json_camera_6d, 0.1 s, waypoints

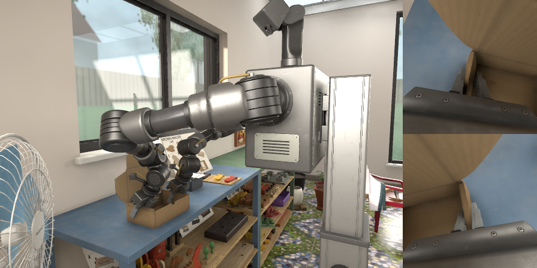R -140 305 1234, -43 83 36, 53 -9 84, 9. L -255 312 1054, -48 79 38, 51 -10 85, 23. Base. Camera 447, -1 -100 -10
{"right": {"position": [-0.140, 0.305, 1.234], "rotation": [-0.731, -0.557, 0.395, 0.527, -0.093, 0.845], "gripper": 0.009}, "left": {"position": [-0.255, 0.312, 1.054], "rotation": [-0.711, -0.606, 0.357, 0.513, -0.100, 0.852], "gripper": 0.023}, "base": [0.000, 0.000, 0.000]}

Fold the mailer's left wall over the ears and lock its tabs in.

{"right": {"position": [-0.141, 0.318, 1.237], "rotation": [-0.695, -0.618, 0.366, 0.528, -0.094, 0.844], "gripper": 0.000}, "left": {"position": [-0.258, 0.340, 1.052], "rotation": [-0.710, -0.605, 0.361, 0.510, -0.088, 0.856], "gripper": 0.019}, "base": [0.000, 0.000, 0.001]}
